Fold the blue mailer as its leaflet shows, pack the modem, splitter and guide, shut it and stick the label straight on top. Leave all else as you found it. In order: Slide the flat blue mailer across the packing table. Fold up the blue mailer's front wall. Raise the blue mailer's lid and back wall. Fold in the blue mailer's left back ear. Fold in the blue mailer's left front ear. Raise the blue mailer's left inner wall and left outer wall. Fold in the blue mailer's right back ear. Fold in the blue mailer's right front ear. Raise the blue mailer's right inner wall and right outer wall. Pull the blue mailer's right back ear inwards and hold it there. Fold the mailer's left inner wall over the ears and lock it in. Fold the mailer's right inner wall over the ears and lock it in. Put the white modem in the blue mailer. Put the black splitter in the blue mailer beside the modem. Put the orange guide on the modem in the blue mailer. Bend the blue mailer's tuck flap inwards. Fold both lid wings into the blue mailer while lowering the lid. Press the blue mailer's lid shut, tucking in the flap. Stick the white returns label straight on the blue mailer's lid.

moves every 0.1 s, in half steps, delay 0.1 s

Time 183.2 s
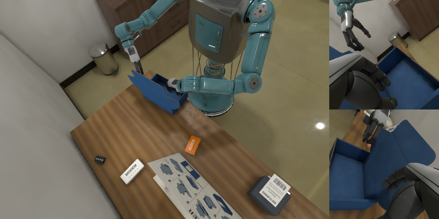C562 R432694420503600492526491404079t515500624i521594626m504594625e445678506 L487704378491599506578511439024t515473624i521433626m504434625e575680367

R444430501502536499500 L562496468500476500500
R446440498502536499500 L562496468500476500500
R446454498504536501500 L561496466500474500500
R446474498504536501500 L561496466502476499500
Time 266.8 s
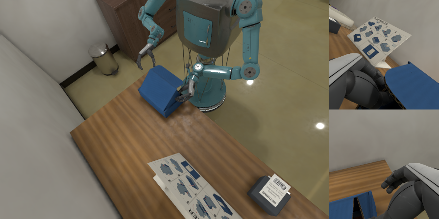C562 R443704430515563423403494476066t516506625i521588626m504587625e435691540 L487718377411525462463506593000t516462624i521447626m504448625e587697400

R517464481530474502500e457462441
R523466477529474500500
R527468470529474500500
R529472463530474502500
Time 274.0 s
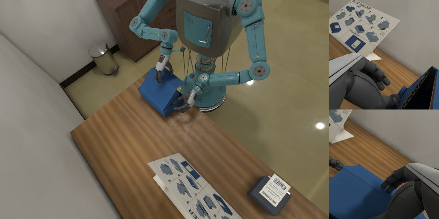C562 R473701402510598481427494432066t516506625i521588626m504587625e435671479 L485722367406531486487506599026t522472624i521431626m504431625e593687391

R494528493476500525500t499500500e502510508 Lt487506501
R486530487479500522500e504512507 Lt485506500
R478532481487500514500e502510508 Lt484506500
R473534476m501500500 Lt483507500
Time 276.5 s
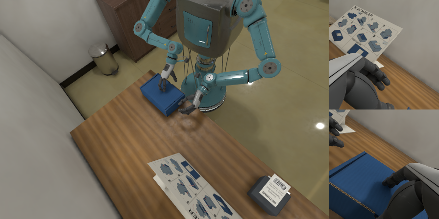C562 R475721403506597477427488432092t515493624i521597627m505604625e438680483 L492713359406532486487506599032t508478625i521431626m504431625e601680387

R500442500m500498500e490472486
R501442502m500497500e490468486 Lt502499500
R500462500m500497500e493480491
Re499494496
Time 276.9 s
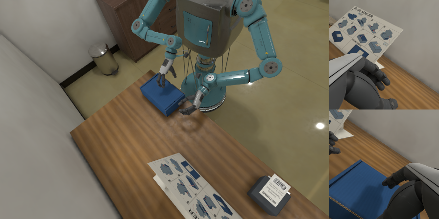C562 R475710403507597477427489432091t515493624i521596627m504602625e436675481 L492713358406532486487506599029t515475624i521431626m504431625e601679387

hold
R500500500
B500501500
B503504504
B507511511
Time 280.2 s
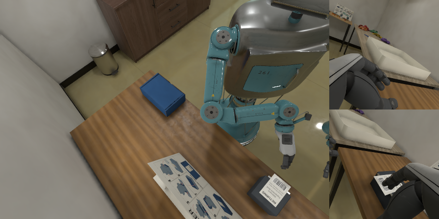C562 R603710289516597480480483403086t515496625i521596627m504598625e526675329 L643713265433532433431506572029t515474624i521431626m504431625e714679353

R508508475467508515500t500511500i500496498m500488500
R506508478467508515500t500511500i500493499m500488500
R506510478469510515500t500511500i500488500m500488500e537502498
R506512478469510515500t500510500i500487500m500489500e539502498
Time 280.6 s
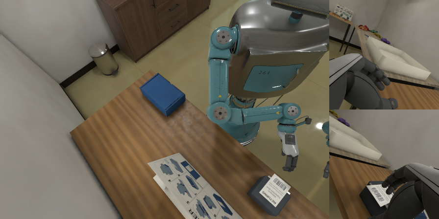C562 R604712283503590457478458412059t515511625i521588625m504582625e533676329 L643713265433532433431506572029t515474624i521431626m504431625e714679353

R506510476467508515500t500509500i500488500m500495500e540504501
R506510476467508515500t500502500i500495500m500496500e539508506
R506512476469508515500t500503500i500495500
R506512476469508515500t500503499
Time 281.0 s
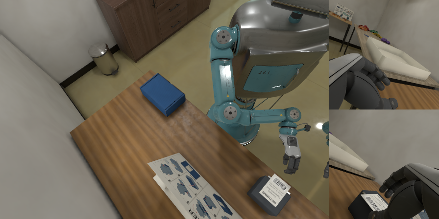C562 R604713277490577437479436426040t515519625i521575625m504573625e542677329 L643713265433532433431506572029t515474624i521431626m504431625e714679353

R506512476467508515500t501514497i500490498m500495498e541528522
R506512478467508515500t500503500i500498500m500499500e541536530
R504512478471508514500t500497501i500502501m500501501e542532532
R503508487481504507500i500504501
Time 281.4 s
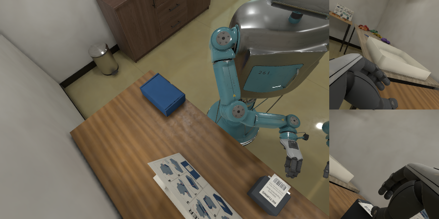C562 R605715271477558422483418445029t516526624i521569625m504570625e551682334 L643713265433532433431506572029t515474624i521431626m504431625e714679353

Rm500501500
R500500500500500500500
hold
hold
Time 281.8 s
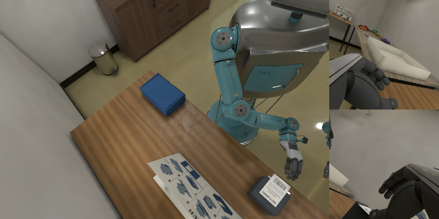C562 R605716270475553419484415449036t515522625i521572625m504572625e555684336 L643713265433532433431506572029t515474624i521431626m504431625e714679353

R495522495t500504500i500497500m500497500e499516513
R489542489500498500500t500506500i500495500m500495500e500528523
R483540484t500506500i500495500m500495500e493528521
R478522481t500505500i500495500m500495500e487518514
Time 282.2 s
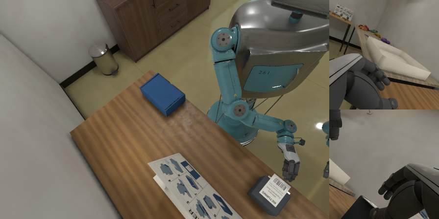C562 R604721269475553419485415449028t516526625i521568625m504568625e555687339 L643713265433532433431506572029t515474624i521431626m504431625e714679353

R475510478t500505500i500495500m500495500e482514509
R475502476t499505500i500495500m500495500e481510507
R484502486t499505500i500495500m500495500
Rt500505500i500495500m500495500
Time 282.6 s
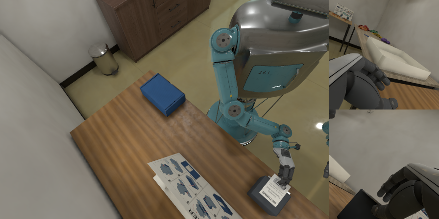C562 R598723264475553419485415449016t515532625i521562626m504562625e552690341 L643713265433532433431506572029t515474624i521431626m504431625e714679353

Rt500505500i500494500m500495500
Rt500505500i500494500m500495500
Rt500505500i500494500m500495500
Rt500506500i500494500m500495500
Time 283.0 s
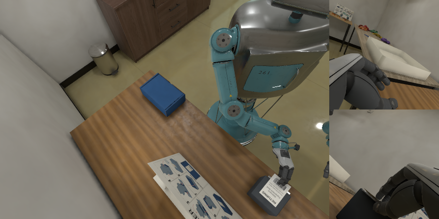C562 R598723264476553419485415449004t515537625i521556626m504556626e551691341 L643713265433532433431506572029t515474624i521431626m504431625e714679353

Rt500503499i500497499m500499499
Rt501508497i500494497m500498498
Rt502512495i499491496m500496498
Rt502515494i499492495m500497498
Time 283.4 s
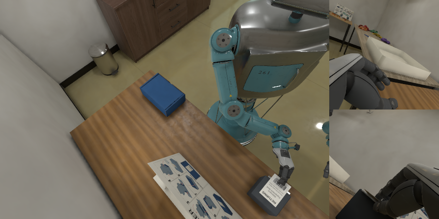C562 R598723264476553419485415449001t515538625i521553626m504554625e551691341 L643713265433532433431506572029t515474624i521431626m504431625e714679353

R502502499
R502490501t501510496i500491495m501498499e495506504
R505474505t501508497i500489495m501497499e488508503
R511456509e487500497
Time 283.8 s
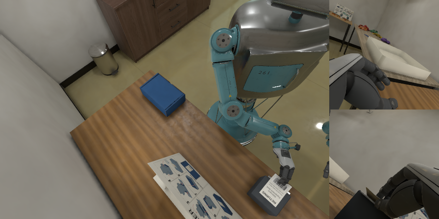C562 R598721264475553419485415449000t516542623i521554625m504553624e551691341 L643713265433533433431506572029t515474624i521431626m504431625e714679353

R517442516
R520432519i499493497
R523430523500498500500
R520430526499494498500
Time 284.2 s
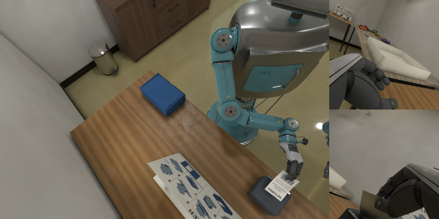C562 R602709268476554419485416449000t515542623i521552625m505553624e548690340 L643713265433532433431506572029t515474624i521431626m504431625e714679353

R514436527499490496500e477486486
R493450519497480490500e446486484
R472464510497472488500
R460474507498466486500
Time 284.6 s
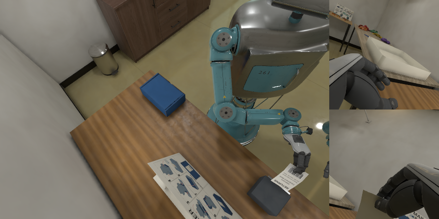C562 R604696272488554417487416448000t515542623i521552625m505553624e542687337 L643713265433532433431506572029t515474624i521431626m504431625e714679353

R462478504498466486500
R462490504498466486500
R462500504498466486500
R462510504498466484500m500496498e412476520
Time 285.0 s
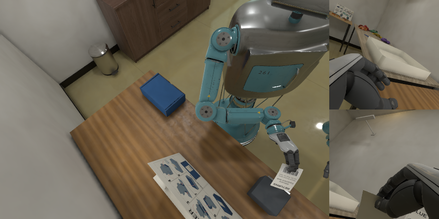C562 R596693273515553416492416446000t515542623i521552625m505553624e521685338 L643713265433532433431506572029t515474624i521431626m504431625e714679353

R462518504498466484500e419474522
R461524502498466486500
R464526504499468488500
R478518502500480492500
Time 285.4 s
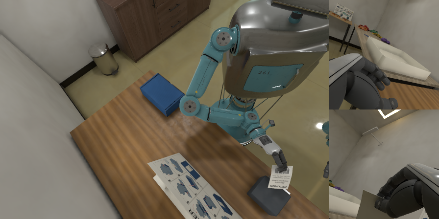C562 R589696274540548422496416446000t515542623i521552625m505553624e503680343 L643713265433532433431506572029t515474624i521431626m504431625e714679353

hold
hold
hold
B499499499
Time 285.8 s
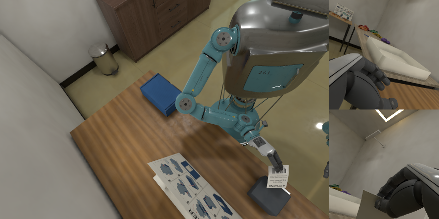C562 R588698275546547425497416445000t515542623i521553625m505553624e499678345 L643713265433532433431506572029t515474624i521431626m504431625e714679353

B497496494
B492489484
B486482472
B480475461
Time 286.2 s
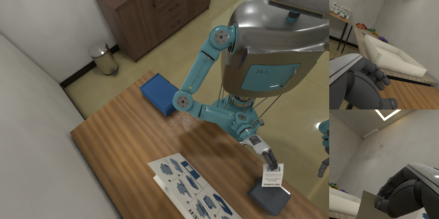C562 R581698278543548423496416445000t515542623i521553625m505553624e495678349 L636713266431532435433506574029t515474624i521431626m504431625e711679352

B474468452
B470463443
B466459436
B463456430
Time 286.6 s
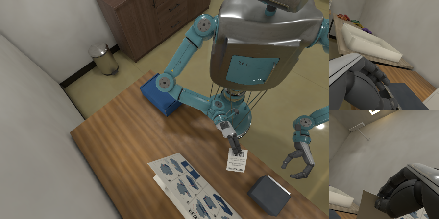C562 R547698296531547418487416447000t515542623i521553625m505553624e476678377 L599713276422532447446506584029t515474624i521431626m504431625e689679349

B460454426
B459453424
Ri500494498m500495497 B459452424
B460453425
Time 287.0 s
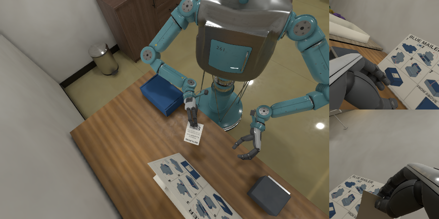C562 R504698331511547413475416451000t515542623i521553625m504553624e454678425 L550713299412532466467506594029t515474624i521431626m504431625e655679350

B462455428
B464458433
R502500499 B468462440
B473467448
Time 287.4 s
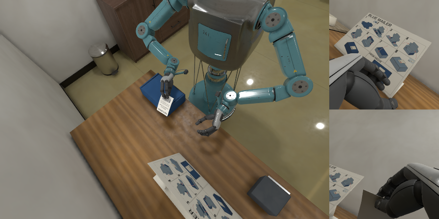C562 R472698372492547412465416458000t516542623i521553625m504552624e443678476 L510713331406532486488506599029t515474624i521431626m504431625e623679358

B478473457
B483479467
B489486478
B495494490
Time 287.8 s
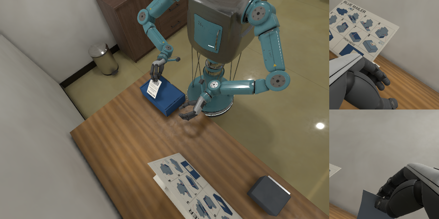C562 R458698399482547414460416463000t516542623i521553625m504552624e442678509 L491713353405532498500506600029t515474624i521431626m504431625e604679367

hold
hold
hold
hold
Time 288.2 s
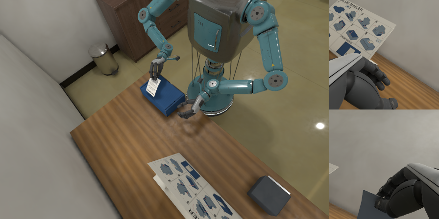C562 R457698400481547414460416463000t516542623i521553625m504552624e443678513 L490713354405532499501506600029t515474624i521431626m504431625e602679368

hold
hold
R504506499 L493498504491512496500t500496500i500506500m500504500
R506514500 L484498511481524491500t500495500i500507500m500505500
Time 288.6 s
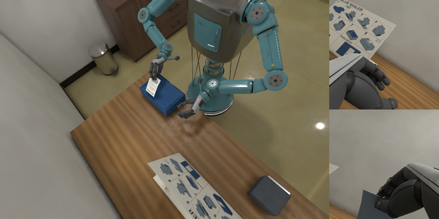C562 R457698400481547414460416463000t516542623i521553625m504552624e443678513 L490713355405533499502507600028t515474624i521431626m504431626e602679368

R508518500 L482498511476530488500t500495500i500507500m500506500
R508518500500502500500 L482496511476530490500t500496500i500507500m500506500
R508516500 L482496511476530490500t500496500i500507500m500506500
R509516502 L480496512476530490500t500496500i500508499m500506500
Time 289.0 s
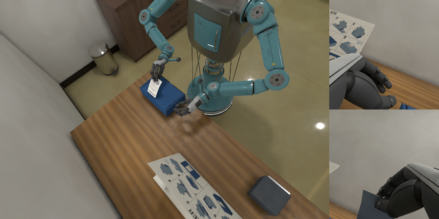C562 R459702400480547414460416463000t516542623i521553625m504552624e444681512 L486713358410541513524523594014t515468624i521441626m504439626e602676367

R507514502 L480496512476530490500t500496500i500508499m500506500
R506514500 L481496514478530489500t500495500m500506500
R506514500 L481496514478530487500t500495500m500506500
R505514503 L480496512476530488500t500495500
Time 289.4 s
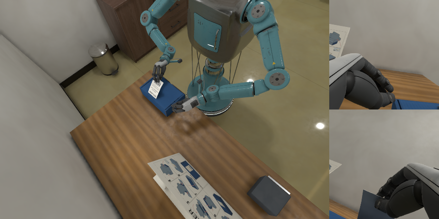C562 R461705400480547414460416463000t516542623i521553625m504552624e446683512 L482712361417551524546535582000t515463625i521449625m504446626e600673364

R505510503 L480496512476530490500t500495500
R505508503 L481494514476530490500t500495499i500503499m500502499
R503508503 L481496514478530489500t502483494i499511496m500506497
R503510503 L479496514478530489500t502480491i499514494m500507496
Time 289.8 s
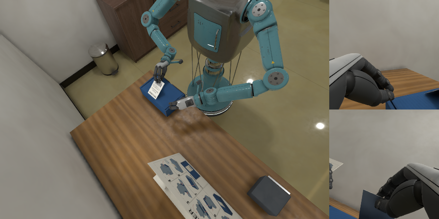C562 R462707401480547414460416463000t516542623i521553625m504552624e447684512 L479712364428562531565544562000t515459625i521449625m504450625e597670362

R503510503 L479496514476530490500t501490496i499508497m500503499
R505508505 L479496514476530490500t500499499i499502499m501499500
R505508505e501500498 L481496514476530488500i498501499
R503508503e501500496 L479494514476530488500
